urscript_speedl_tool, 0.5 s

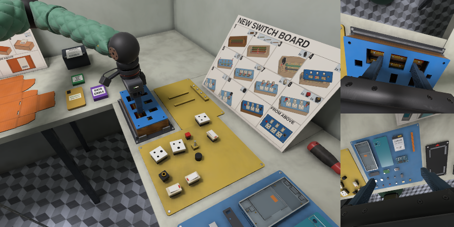R 251 256 39, 0 100 0, 42 0 -91, 110. L -146 436 541, 0 100 0, -42 0 91, 67. Base. Camera 489, -4 67 74, 100 6 0

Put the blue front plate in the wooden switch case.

speedl(in_tool([0.000, 0.000, 0.000, 0.00, 0.00, 0.00]), a=5) # right
rq_move(0) # right
speedl(in_tool([0.000, 0.001, 0.002, 0.00, 0.00, 0.00]), a=5) # left
rq_move(66) # left
set_base([0.000, 0.000, 0.000])
